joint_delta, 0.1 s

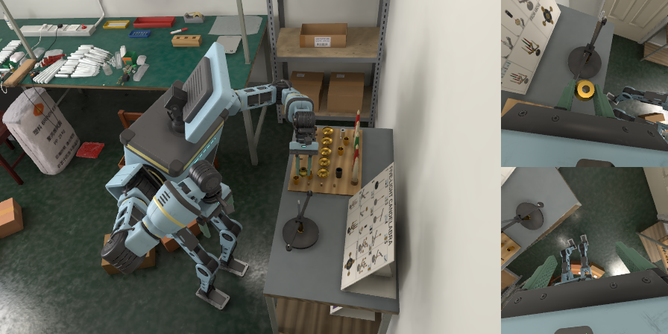R joints 142 51 -83 110 -60 111 -108, 390 -246 413, 0 0 -100, -10 -99 0, 110. L joints 78 62 -50 119 -87 67 161, 469 197 209, 22 -60 -77, -93 -36 1, 33. Torso joints 443. Base. Camera 950 -772 1445, -41 54 -73, 86 49 -12

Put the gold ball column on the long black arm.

R500500500500500500500500 L556404485457488551517491
